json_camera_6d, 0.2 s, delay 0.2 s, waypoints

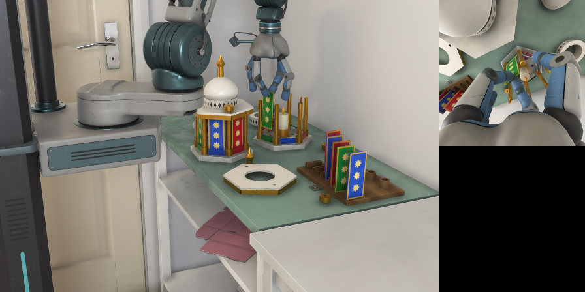R 137 -155 1614, 1 95 33, 78 -21 59, 0, tips 0 -9 157, 64 0 158, 0 9 157, -64 0 157. Base. Camera 1304, -1 -95 -33
{"arm": {"position": [0.137, -0.155, 1.614], "rotation": [-0.623, -0.249, 0.742, 0.782, -0.209, 0.587], "gripper": 0.000, "thumb": [0.000, -0.009, 0.157], "index": [0.064, 0.000, 0.158], "middle": [0.000, 0.009, 0.157], "ring": [-0.064, 0.000, 0.157]}, "base": [0.000, 0.000, 0.000]}

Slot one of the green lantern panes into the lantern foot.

{"arm": {"position": [0.137, -0.153, 1.616], "rotation": [-0.619, -0.246, 0.746, 0.785, -0.207, 0.584], "gripper": 0.000, "thumb": [0.000, -0.005, 0.155], "index": [0.064, 0.000, 0.158], "middle": [0.000, 0.005, 0.155], "ring": [-0.063, 0.000, 0.157]}, "base": [0.000, 0.000, 0.000]}
